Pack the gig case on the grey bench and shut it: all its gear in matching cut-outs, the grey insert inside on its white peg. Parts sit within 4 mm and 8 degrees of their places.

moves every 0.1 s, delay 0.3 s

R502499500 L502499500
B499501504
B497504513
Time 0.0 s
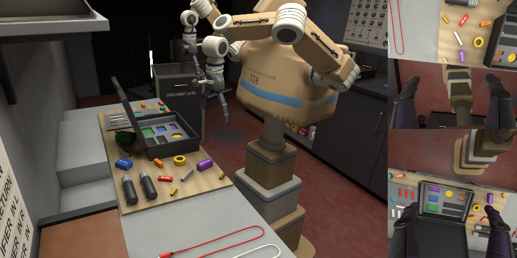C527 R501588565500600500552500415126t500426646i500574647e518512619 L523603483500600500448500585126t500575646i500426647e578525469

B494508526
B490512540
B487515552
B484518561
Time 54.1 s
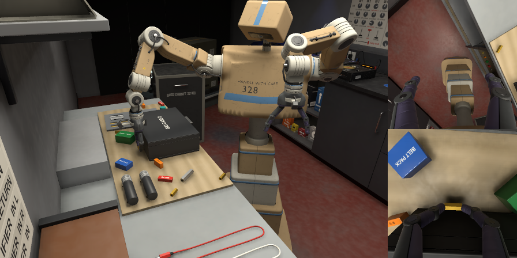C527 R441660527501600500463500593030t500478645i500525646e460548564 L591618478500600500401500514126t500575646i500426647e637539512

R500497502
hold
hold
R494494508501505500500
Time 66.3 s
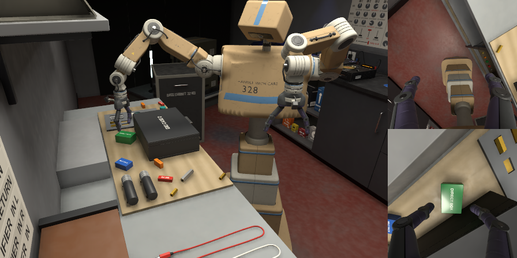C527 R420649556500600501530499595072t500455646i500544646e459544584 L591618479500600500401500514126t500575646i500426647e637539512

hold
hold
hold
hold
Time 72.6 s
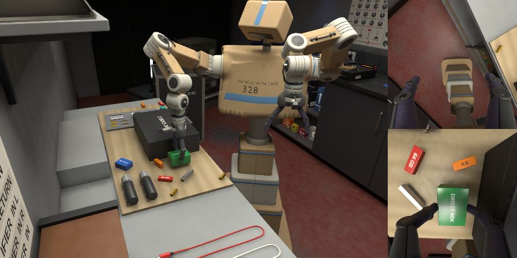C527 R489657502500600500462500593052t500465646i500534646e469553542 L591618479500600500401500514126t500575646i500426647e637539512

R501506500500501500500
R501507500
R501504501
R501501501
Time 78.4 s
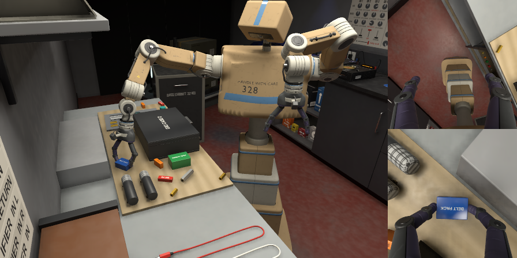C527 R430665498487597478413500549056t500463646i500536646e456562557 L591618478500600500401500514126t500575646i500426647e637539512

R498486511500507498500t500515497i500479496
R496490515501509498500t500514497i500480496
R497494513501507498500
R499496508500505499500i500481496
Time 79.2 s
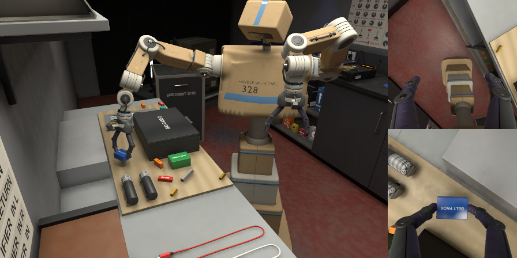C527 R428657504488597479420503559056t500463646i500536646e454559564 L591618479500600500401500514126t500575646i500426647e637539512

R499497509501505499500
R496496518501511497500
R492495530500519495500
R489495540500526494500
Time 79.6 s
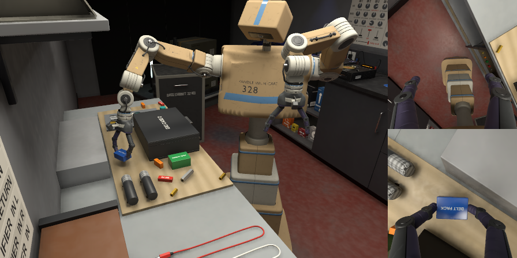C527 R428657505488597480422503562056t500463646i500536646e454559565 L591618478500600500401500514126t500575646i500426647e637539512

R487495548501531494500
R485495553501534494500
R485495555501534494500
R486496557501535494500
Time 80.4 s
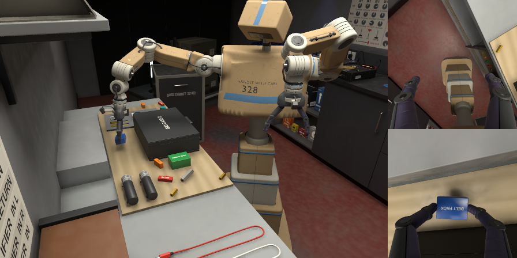C527 R417655542492599489495510599056t500463646i500536646e450564593 L591618479500600500401500514126t500575646i500426647e637539512

R486496555504535496500
R488496554504535497500
R494496551504534498500
R500497549504534499500
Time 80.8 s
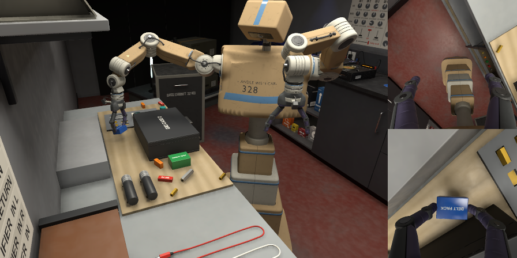C527 R410654566496600496545506589056t500463646i500536646e453560601 L591618479500600500401500514126t500575646i500426647e637539512

R508497546504535499500
R515496541504534498500
R523496537504534497500
R530496534503535497500
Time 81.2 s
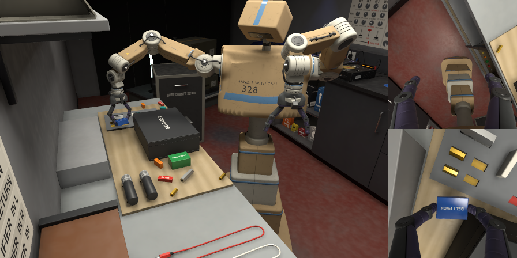C527 R409654584498600501579501561056t500463646i500536646e455559606 L591618479500600500401500514126t500575646i500426647e637539512

R535496531503535497500e514499526
R540496530504535496500e515500526
R543497529505534495500e516500524
R544499529505534495500
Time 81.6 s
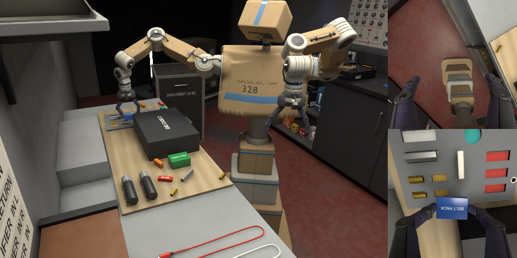C527 R421653601504600506599495509056t500463646i500536646e462557619 L591618479500600500401500514126t500575646i500426647e637539512

R545500528506534496500
R546500526506535497500e522492519
R545500523507534498500e522490516
R543500520507532499500e522496518
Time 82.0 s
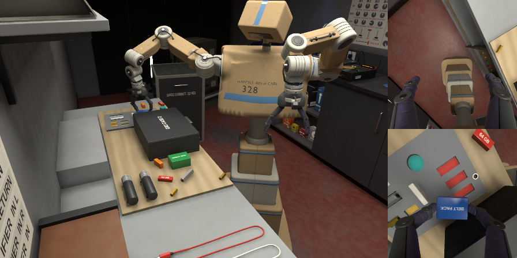C527 R439653613514599509591491460056t500463646i500536646e470556631 L591618479500600500401500514126t500575646i500426647e637539512

R534500514505526499500e517501515
R526501510503519499500e512499509
R520502507503515500500e503474486
R520502506503515500500e497458468
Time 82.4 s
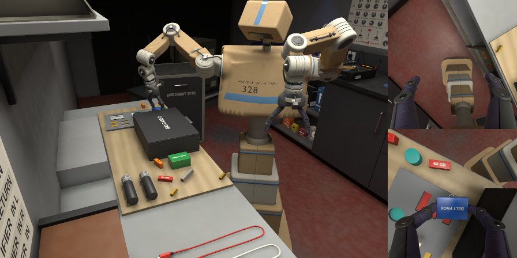C527 R455654620519598510567495426056t500463646i500536646e478554636 L591618479500600500401500514126t500575646i500426647e637539512

R522503505503514499500e495468470
R523507505503514499500e495487484
R517511504501511499500e493499493
R508512503e490504495
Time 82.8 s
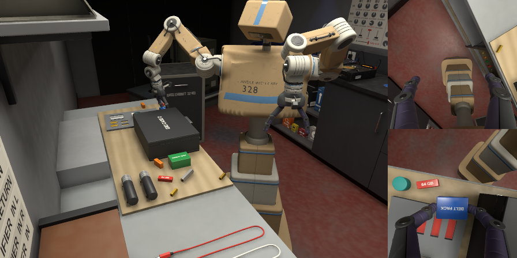C527 R465655623522597511546499411056t500463646i500536646e480543630 L591618478500600500401500514126t500575646i500426647e637539512

R502509501500500500500
hold
R501500500
hold
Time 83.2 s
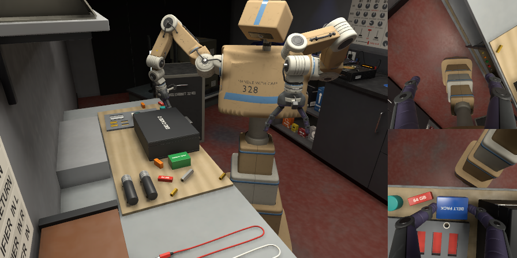C527 R469661624524597510538500407056t500463646i500536646e477543628 L591618479500600500401500514126t500575646i500426647e637539512

hold
hold
R501503501
R502507501499500500500
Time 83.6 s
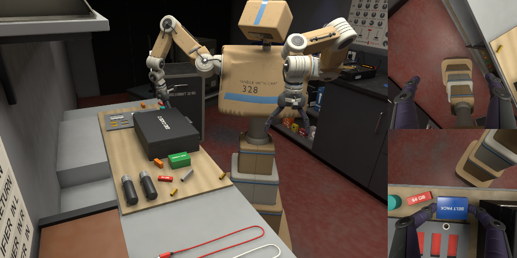C527 R469661624524597510538500408056t500463646i500536646e477543628 L591618479500600500401500514126t500575646i500426647e637539512

R502507501
R501505501
hold
R501500501
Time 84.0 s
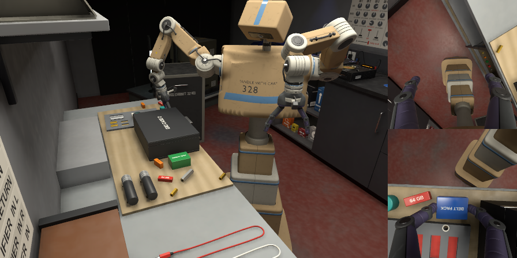C527 R469663624524597509538499408056t500463646i500536646e476545628 L591618479500600500401500514126t500575646i500426647e637539512

R501499501
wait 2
R501500501t500507499i500490499
Rt500499500i500499500
Rt500498500i500502500
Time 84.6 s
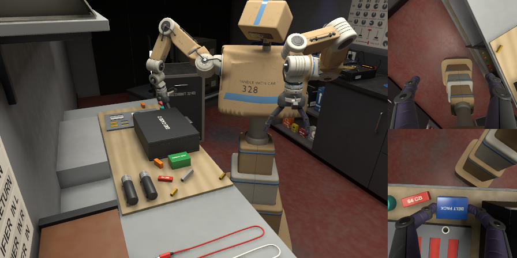C527 R469665624524597509538499408056t500463646i500536646e475546629 L591618479500600500401500514126t500575646i500426647e637539512

R501497500t500496500i500504500
R501490500t500493500i500507500e502490493
R501481501e505481486
R501473504498500502500t500497500e512471482
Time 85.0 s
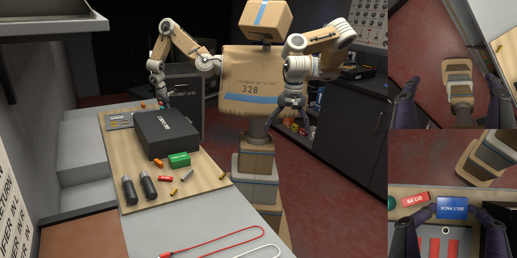C527 R469665624524597509538499408060t500461646i500538647e475547629 L591618479500600500401500514126t500575646i500426647e637539512

R500470505497501504500e509463465
R499468507496501506500e500462440
R501466503495500508500e491470421
R503462500495500512500e491482422
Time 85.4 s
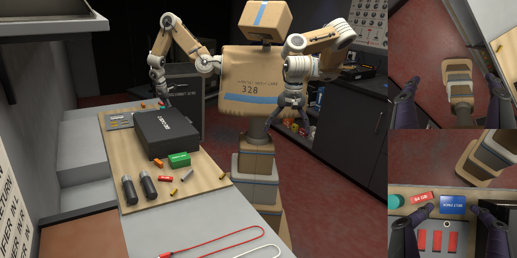C527 R469655625521597508538499407072t500455646i500544647e479535619 L591618479500600500401500514126t500575646i500426647e637539512

R504465498495500513500e495492442
R504474498496500511500e498499465
R503484499497500508500e498501482
R502492500e496502491
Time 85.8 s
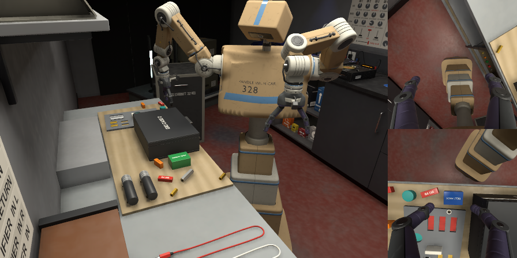C527 R469641624507600503538500407072t500455646i500544647e476526590 L591618478500600500401500514126t500575646i500426647e637539512

R502496501e496502496
Re498502499
hold
R501499501
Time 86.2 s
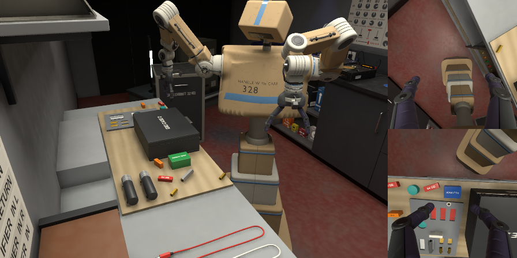C527 R469637624500600500538500408072t500455646i500544647e475526584 L591618479500600500401500514126t500575646i500426647e637539512

hold
B501502498
B504511492
B509524484
R505497500500500501500 B515536475
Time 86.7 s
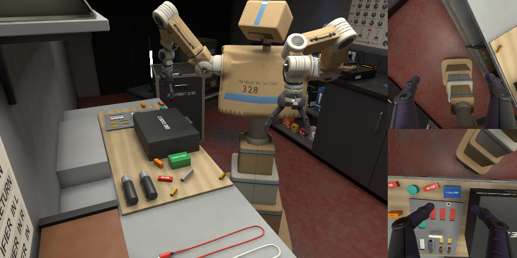C527 R469637624500600500538500408072t500455646i500544647e475526584 L591618479500600500401500514126t500575646i500426647e637539511

B520546467
B523554462
R500499500 B524557460
B525559458
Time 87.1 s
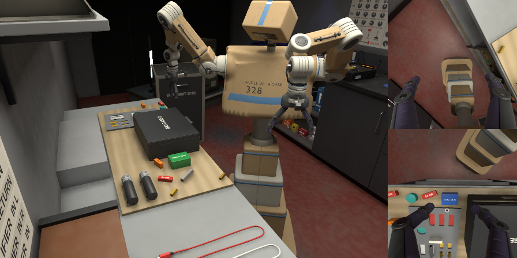C527 R482637624500600500533500405072t500455646i500544647e489526584 L596618473500600500402500519126t500575646i500426647e646539500

B524557460
B521552464
B518543470
B514533476
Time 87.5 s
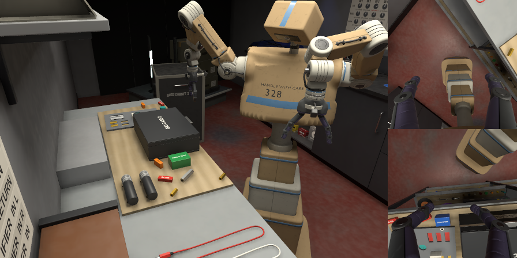C527 R506637623500600500523500403072t500455646i500544647e506526583 L604618460500600500404500529126t500575646i500426647e654539486

B508520486
hold
hold
hold
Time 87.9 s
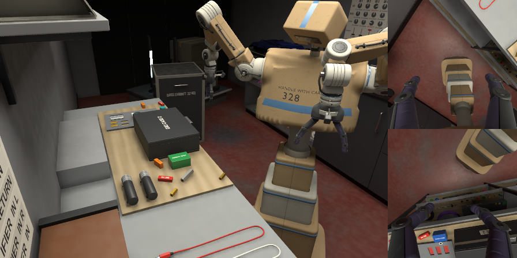C527 R529637619499600500514500401072t500455646i500544647e525527581 L611618448500600500408500538126t500575646i500426647e663539469

hold
hold
hold
hold
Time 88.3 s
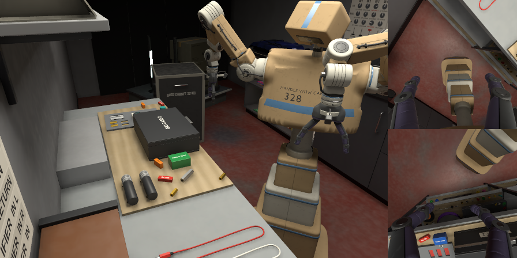C527 R530638620500600500513500401072t500455646i500544647e525527581 L610617449500600500408500539126t500575646i500426647e663539469

hold
R495504496498499498500t500492500i500508500e490507497
R489510490497498496500t500488500i500512500e484512496
R479518482495496494500e481516495
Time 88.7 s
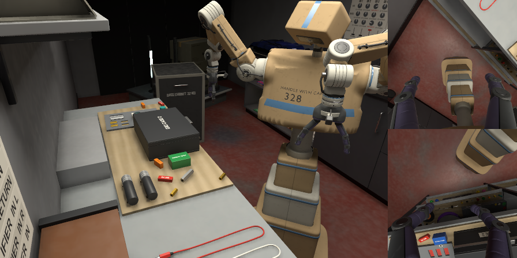C527 R530637619500600500513500401072t500455646i500544647e526526580 L611618448500600500408500539126t500575646i500426647e663539469

R471523475494494493500e480519494
R466525468494492491500
R464523461495491491500
R466514455498492495500
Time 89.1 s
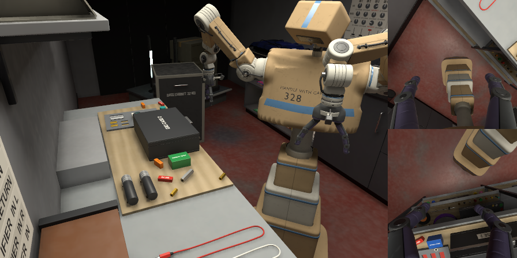C527 R523643614507600495517494402094t500444646i500555647e518533578 L611618448500600500408500539126t500575646i500426647e663539469

R471503454500493500500
R481496465501494503500
R492493480500497504500
R497492488500498505500
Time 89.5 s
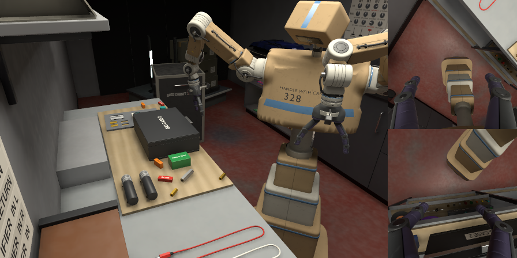C527 R509651597518598492527487405096t500443646i500556647e514536570 L610618448500600500408500539126t500575646i500426647e664539469

R497493489499499505500e515485512
R497493489500499504500e527477549
R498492489500499504500e531482568
R498490489500498505500e526493561
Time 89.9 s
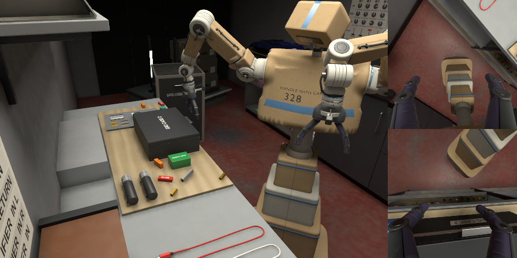C527 R504649588513599494533490406096t500443646i500556647e518532568 L611618448500600500408500539126t500575646i500426647e664539469

R498491489500498504500e516500539
R496489482501498507500e515505538
R495483473501498514500e519511546
R495481473500498517500e517511539
